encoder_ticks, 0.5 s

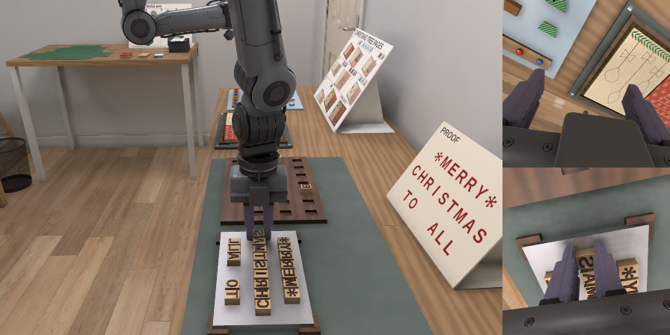R joints -6 84 -70 102 -15 -18 -157, 115 -500 38, 0 0 -100, 94 -35 0, 21. L joints -6 1 -2 107 3 -101 -1, 395 242 148, 0 0 -100, 0 -100 0, 94. Torso joints 695. Base. Camera -122 -1081 465, 32 84 -43, 93 -36 -1
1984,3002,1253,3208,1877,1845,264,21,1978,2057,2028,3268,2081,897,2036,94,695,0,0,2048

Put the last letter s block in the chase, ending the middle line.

1984,3001,1253,3208,1877,1844,264,36,1978,2057,2028,3269,2081,897,2036,94,695,0,0,2048
